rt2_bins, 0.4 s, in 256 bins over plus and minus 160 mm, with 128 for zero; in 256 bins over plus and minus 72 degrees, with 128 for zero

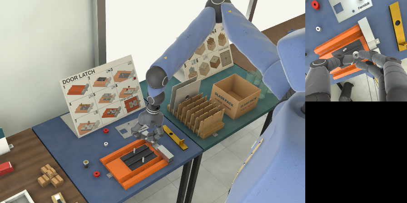R 630 -145 110, 10 0 -100, -76 -65 -7, 6, tips 0 -17 159, 15 15 161, -15 9 159. Base. Camera 73 862 1283, 37 -68 -64, -85 -52 7

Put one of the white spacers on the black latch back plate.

0 150 152 110 126 139 144 255 128 128 128 128 128 128 128 128 128 128 128 128
